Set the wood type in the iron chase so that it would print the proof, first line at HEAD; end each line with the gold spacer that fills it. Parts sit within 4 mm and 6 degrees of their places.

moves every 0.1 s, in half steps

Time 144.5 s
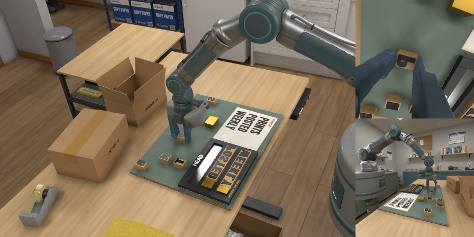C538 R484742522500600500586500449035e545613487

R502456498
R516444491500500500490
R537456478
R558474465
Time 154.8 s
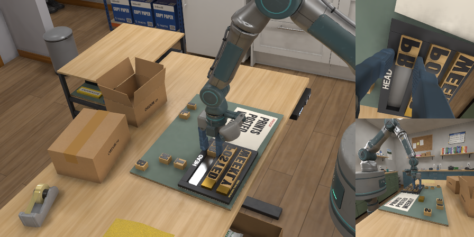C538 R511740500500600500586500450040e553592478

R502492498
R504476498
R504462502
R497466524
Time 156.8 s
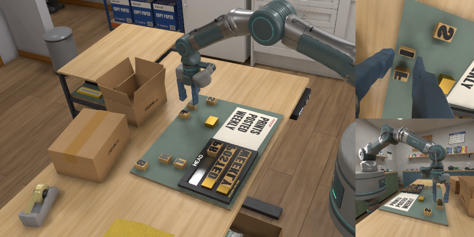C538 R494734568500600500586500449040e555627509

hold
hold
R502510496
R502524496
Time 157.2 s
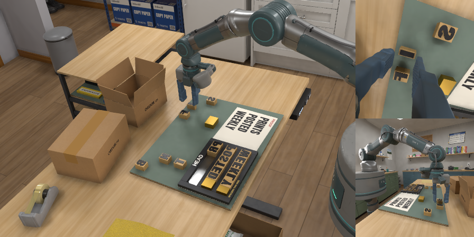C538 R493736568500600500586500449040e555628509

R502530498
R502524498
R502516498
R502510496
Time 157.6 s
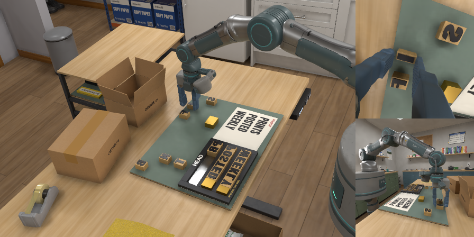C538 R493741568500600500586500449040e554632510

R502504496
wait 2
R502496498
hold
R502496498500500500489
hold
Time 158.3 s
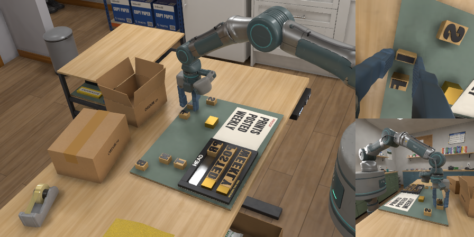C538 R493742568500600500586500450038e554632510

hold
hold
R502482498
R502454498
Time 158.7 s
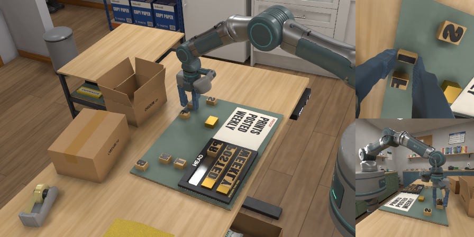C538 R493740568500600500586500450035e554632510

R505444484502500500490
R510456459500500500500
R514474433
R517484415
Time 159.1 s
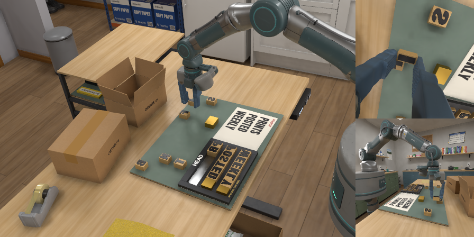C538 R495732559500600500586500450035e555618505

R519490403
R521494397
R521496399
R521496399
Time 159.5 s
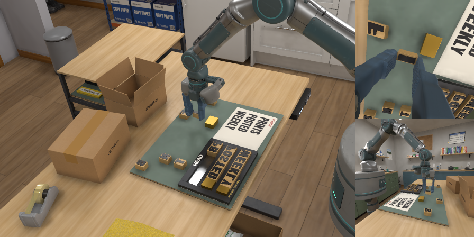C538 R499732537500600501586501450035e555604496

R521498399
R521498399
R521498401
R519498401
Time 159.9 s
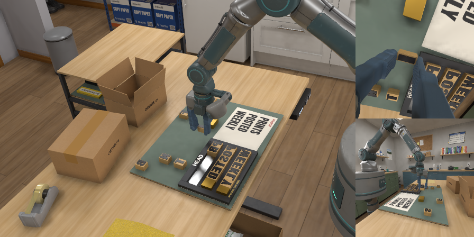C538 R503732516500600500586500450035e555595485

R519500399
R521500399
R519504411
R514510431
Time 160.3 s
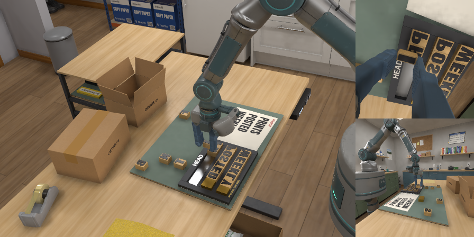C538 R506733497500600501586500450035e554589475

R508510458
R505504482
hold
hold
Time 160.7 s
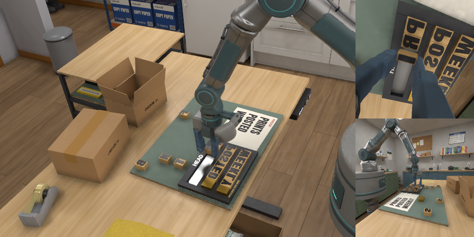C538 R507734493500600500586500450035e553589473

hold
hold
R502508498
R500520496
R500524498
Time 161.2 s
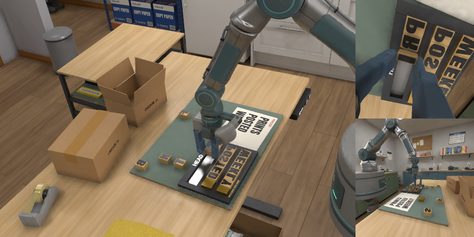C538 R507736493500600500586500450035e552591473

R502518500
R504510502
R504506504
hold
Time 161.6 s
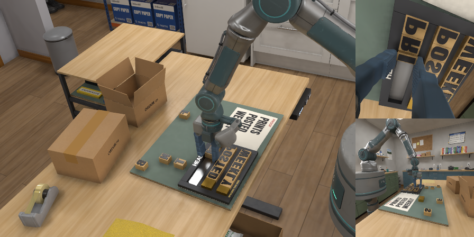C538 R507740493500600500586500450035e551593474

hold
hold
R502498500502500500510
R502498500500500500505
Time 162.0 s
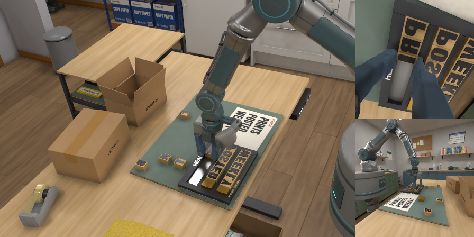C538 R507740493500600500586500450035e550593474

hold
hold
R502496498
R502494498
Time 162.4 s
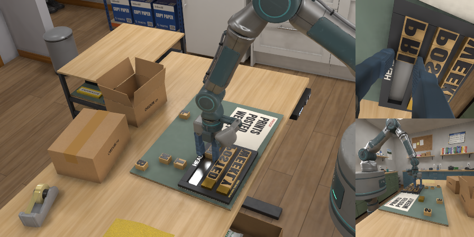C538 R507740493500600500586500449040e551593474

R502484498
R504468498
R492462498
R470472500
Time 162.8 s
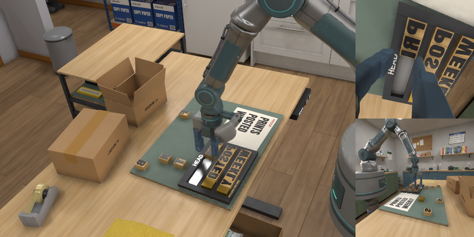C538 R506734493500600500586500450040e553589473

R444484501
R426490502
R416490504
R414492505
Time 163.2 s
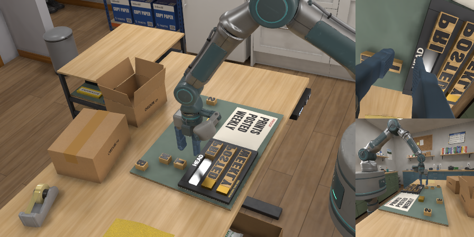C538 R490732495501600500586499450040e548595472

R414498503
R414502503
R422504504
R440508503
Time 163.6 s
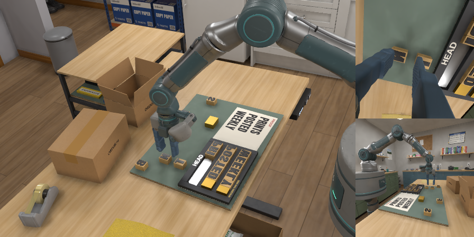C538 R472733496501600500586499449040e541606471

R464508502
R486504499
hold
hold
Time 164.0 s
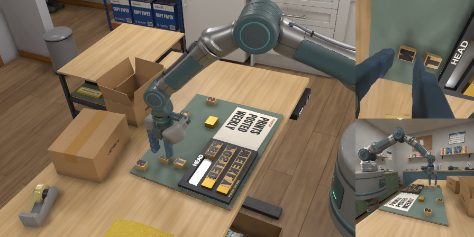C538 R469734496500600500586500449040e539610471

hold
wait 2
R502498502
hold
hold
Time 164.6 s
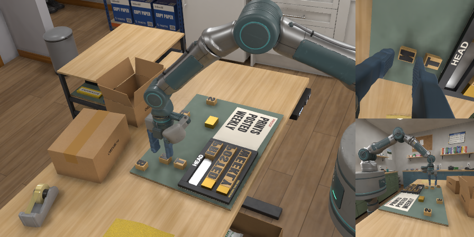C538 R469734496500600500586500449040e539610471

hold
R504510498
R504524498
R502530498
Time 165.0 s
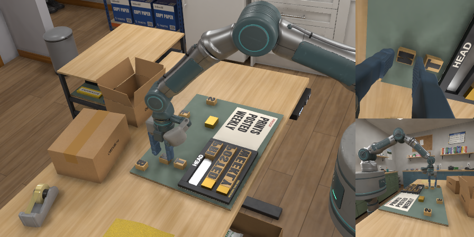C538 R469738496500600500586500449040e538612471

R500524498
R502518498
R502510500
hold
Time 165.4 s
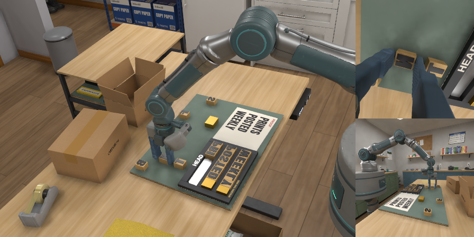C538 R469742496500600500586500449040e537615472

R502498500
hold
hold
R502498498500500502489
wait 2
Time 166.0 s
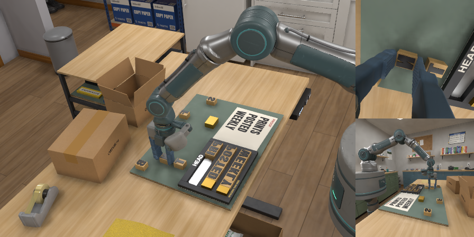C538 R469742496499600500586500449035e537615472

hold
hold
hold
R502482500502500500490
R502454500
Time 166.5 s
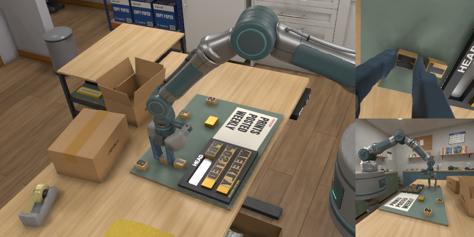C538 R469741496499600500586501449035e537614472

R516444495
R544458492
R573476488
R595484485
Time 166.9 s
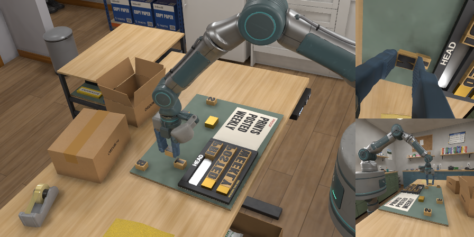C538 R477733495499600501586501450035e543602470

R607490480
R611498478
R599506481
R575512486
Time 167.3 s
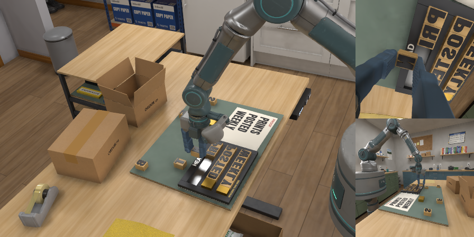C538 R499732491499600501586502450035e551590470

R548510491
R522504497
hold
hold
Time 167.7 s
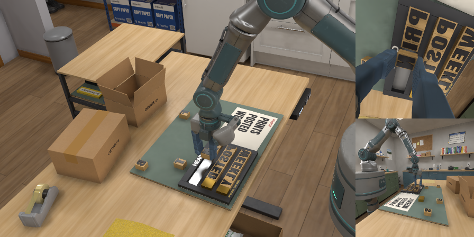C538 R505734490499600501586501450035e552589470

hold
R500508498
R500520498
R500524498
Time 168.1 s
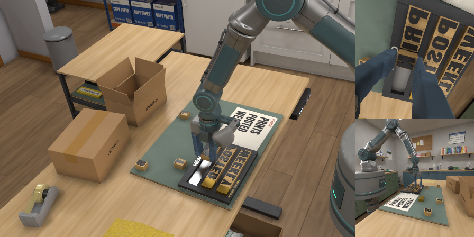C538 R505736490500600500586500450035e551591471

R502518500
R504510502500500500500
R504504504
R504500504
